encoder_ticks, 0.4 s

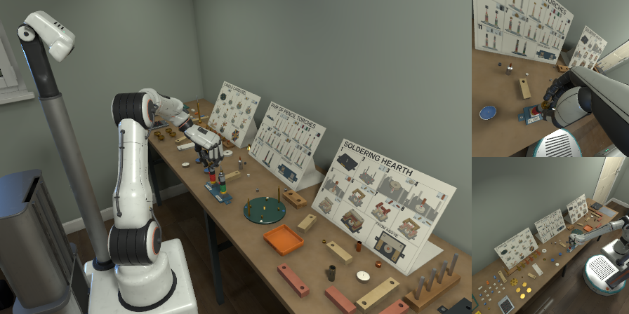R joints -70 26 89 -64 89 86, 386 503 128, 0 1 -100, 88 -48 0, 18, tips 21 43 176, 34 86 178, 8 77 178, -14 57 94, -30 55 85. Torso joints 457. Base. Camera 153 -734 827, 24 85 -48, 95 -30 -7
1252,2345,3057,1319,3064,3028,18,21,43,176,34,86,178,8,77,178,-14,57,94,-30,55,85,457,0,0,2048

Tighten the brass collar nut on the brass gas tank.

1252,2347,3055,1319,3067,3028,0,22,54,174,33,81,177,9,73,176,-14,57,90,-29,56,80,457,0,0,2048
